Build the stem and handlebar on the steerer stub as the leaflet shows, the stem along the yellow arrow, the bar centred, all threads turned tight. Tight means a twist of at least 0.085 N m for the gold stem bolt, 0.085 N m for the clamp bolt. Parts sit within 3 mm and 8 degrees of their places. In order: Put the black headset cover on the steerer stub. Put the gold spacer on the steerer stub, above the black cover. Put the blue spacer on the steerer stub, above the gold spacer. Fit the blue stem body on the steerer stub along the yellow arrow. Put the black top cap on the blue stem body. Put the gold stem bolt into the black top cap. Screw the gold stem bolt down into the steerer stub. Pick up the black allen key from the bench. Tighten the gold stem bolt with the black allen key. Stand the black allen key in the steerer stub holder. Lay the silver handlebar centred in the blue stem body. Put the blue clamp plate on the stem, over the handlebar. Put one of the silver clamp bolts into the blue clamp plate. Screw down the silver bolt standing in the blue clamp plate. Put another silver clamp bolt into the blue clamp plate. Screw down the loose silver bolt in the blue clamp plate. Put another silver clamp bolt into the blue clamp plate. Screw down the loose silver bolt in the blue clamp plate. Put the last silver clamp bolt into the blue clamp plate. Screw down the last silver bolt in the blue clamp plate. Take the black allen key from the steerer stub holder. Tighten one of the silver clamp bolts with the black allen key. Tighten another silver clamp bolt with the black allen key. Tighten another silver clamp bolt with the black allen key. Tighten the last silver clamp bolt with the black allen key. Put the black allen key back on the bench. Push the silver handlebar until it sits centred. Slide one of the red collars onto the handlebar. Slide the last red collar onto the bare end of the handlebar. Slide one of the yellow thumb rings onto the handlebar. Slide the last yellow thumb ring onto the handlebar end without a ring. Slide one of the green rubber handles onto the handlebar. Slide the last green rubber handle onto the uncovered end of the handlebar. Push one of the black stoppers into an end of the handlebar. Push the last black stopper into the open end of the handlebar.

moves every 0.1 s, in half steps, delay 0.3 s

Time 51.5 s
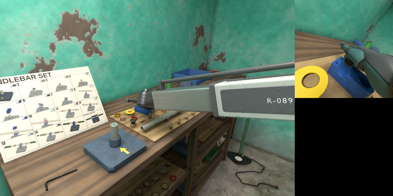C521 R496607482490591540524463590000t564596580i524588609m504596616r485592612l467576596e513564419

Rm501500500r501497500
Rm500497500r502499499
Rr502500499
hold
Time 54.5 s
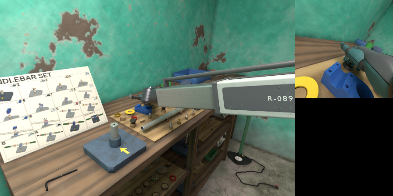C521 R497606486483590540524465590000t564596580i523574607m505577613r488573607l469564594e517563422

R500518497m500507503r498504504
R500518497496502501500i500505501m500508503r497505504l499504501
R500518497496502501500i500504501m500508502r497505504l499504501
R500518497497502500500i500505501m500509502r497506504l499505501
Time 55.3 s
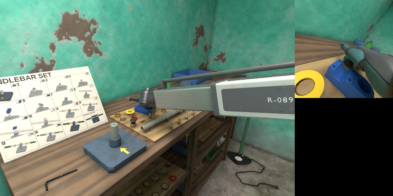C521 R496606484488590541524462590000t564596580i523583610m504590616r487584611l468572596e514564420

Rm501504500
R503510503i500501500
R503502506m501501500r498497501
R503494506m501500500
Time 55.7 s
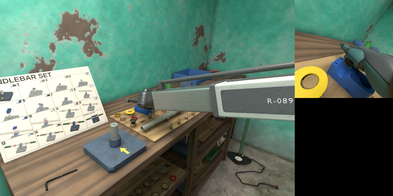C521 R496607482490591541524462589000t564596580i524588609m505597616r486593612l467576596e513564419

R504488504m501500500r498496500
R503482503m501500500r498497499
Rr499497499
Rm500498500r502498499
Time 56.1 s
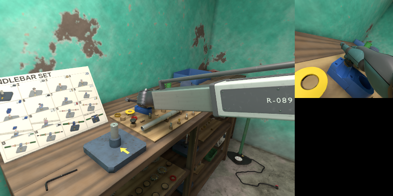C521 R496606483489591540525463590000t564596580i524589609m504595616r485590613l467576596e514563419

Rm500497500
hold
R500496500
R502478496
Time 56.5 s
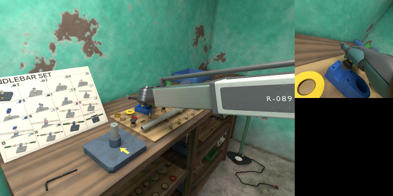C521 R496604483489591539525464590000t564596580i524589609m505594616r485587611l467576596e514561419

R502458490
R497444473500496500500
R486442456499492499500
R464466444499486499500
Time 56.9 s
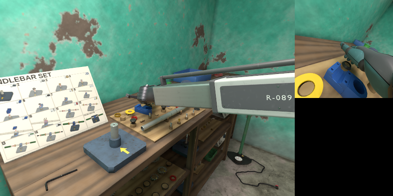C521 R496600482488591539525464590000t564596580i524589609m505593616r486587611l467576596e514557418

R440498439500480500500
R430514440500478500500
R427518440500476500500
R428518441499476501500
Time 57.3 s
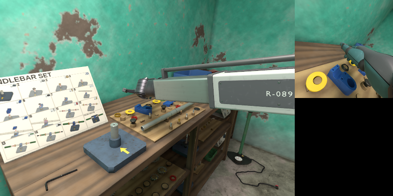C521 R488592470485591538515464592000t564596580i524589609m505593616r486587611l467576596e512550407

R428516441499476501500
R430516440499476501500
R434516444500478500500
R450516459500482500500
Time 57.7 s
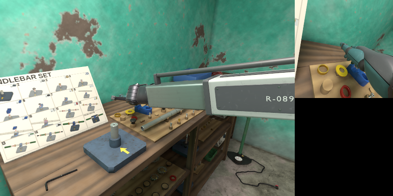C521 R472596456479591535498464593000t564596580i524589609m505593616r486587611l467576596e504553397

R467518473499488501500
R486512488
hold
hold
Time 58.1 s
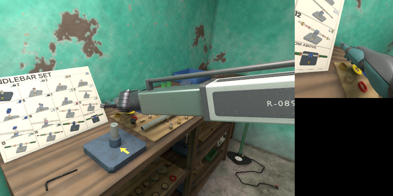C521 R460600446475591532486464592000t564596580i524589609m505593616r486587611l467576596e499557391

hold
hold
hold
R503500503
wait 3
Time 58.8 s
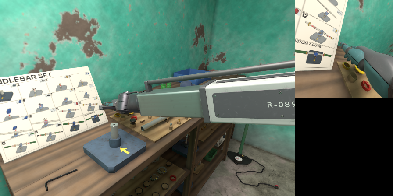C521 R459600446474591531486464592000t564596580i524589609m505593616r486587611l467576596e499557391

R500510506
R501518510
R500522508
R501518504497500500500i499496500m500495500r501495499l501496500
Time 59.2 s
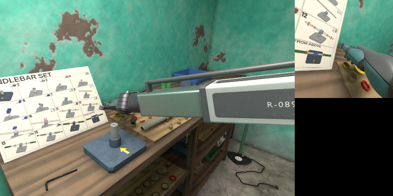C521 R460601446474591531486464592000t564596580i524589609m505593616r486587611l467576596e499558391

R503506506487498501500i500497500m500497499r501497499l500498500
R503494509477498505500i500495500m500495499r501495499l501496500
R501488510472498505500i500496499m500495499r500495499l500496499
R501488510472498505500i499495499m500495499r500495499l501496499
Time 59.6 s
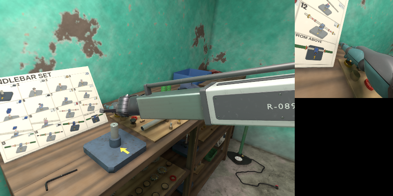C521 R459605447474592527485468594000t564596580i523586609m505589616r487584611l468574596e499559394

R502488511472498505500i499496499m500495499r500496499l500497499
R501488513472496505500i500495499m500495499r500496499l501497499
R500492511472496505500i500496499r500496499l500497499
R501492513472498505500i500495499m500495499r500495499l501496499
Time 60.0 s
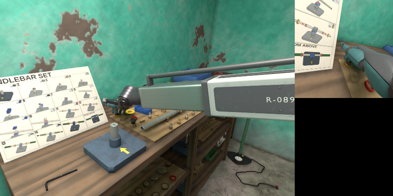C521 R459602448470595507485488598000t564596580i523581608m505584615r487579609l468570595e500552402

R502492511470498503500l500497499
R502492511470498503500i500495499m500495498r501495499l501496499
R501492513472498505500i500497499
R501494513472498505500t499500500i500497499m500496499r500497499l500497499
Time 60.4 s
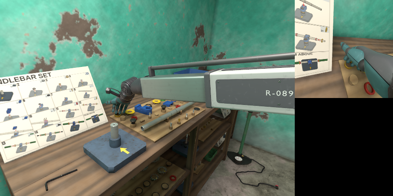C521 R459601450467593486483509598000t564596580i523575607m505578614r487573608l469566594e501547413

R501494513472496505500t498501499i500496499m500496499r500496499l500497499
R500494511472496505500t497502499i500496498m500496498r500496498
R500494511472498505500t495502499i500496498m500496498r500496498l500497499
R500492511474498505500t495502499i499496498m500496498r500496498
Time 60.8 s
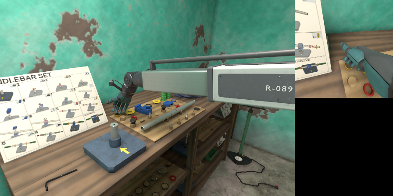C521 R459599451464587465480529594000t563596580i523571606m505574612r487569607l469562593e502544424

R501482507484498501500t504498501i500499500m500498500r500498499l500498499
R500472503494500500500m500499500
R501466501
R501468501t501499500
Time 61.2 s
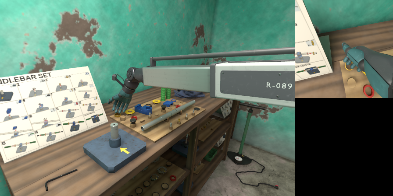C521 R458596452462578450478544587000t559598579i522567604m505569610r487564605l469559592e502541434

R501480501
hold
hold
hold
